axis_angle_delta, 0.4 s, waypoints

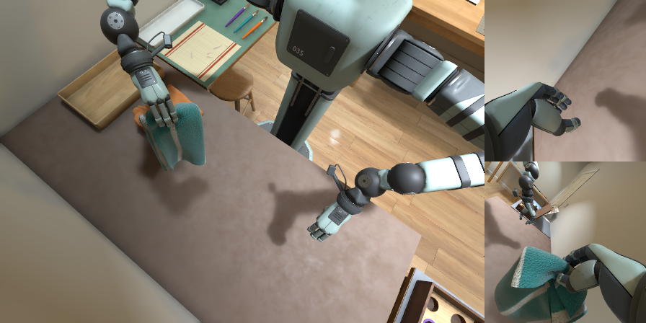R 501 -154 1123, 12 33 -93, 35 87 36, 8, tips 12 33 102, 18 54 106, 3 54 105, -11 51 103. L 425 294 935, 9 0 -100, -100 3 -9, 27, tips 13 -20 104, 18 -59 105, 4 -60 105, -11 -60 103. Base. Camera 651 145 1616, -32 -18 -93, -63 78 7

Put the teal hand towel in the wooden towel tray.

right position: 0.9 -15.5 1.0; rotation: 0.04 -0.03 -1.00 25.1; gripper: 0.0; thumb: 0.4 2.2 -1.0; index: -0.2 -1.6 -0.6; middle: 0.0 -0.8 -0.3; ring: 0.0 -0.3 -0.1
left position: 0.0 0.0 0.0; gripper: 2.8; thumb: 0.0 0.0 0.0; index: 0.0 -0.1 0.0; middle: 0.0 0.0 0.0; ring: 0.0 0.0 0.0
base: 0.0 0.0 0.0
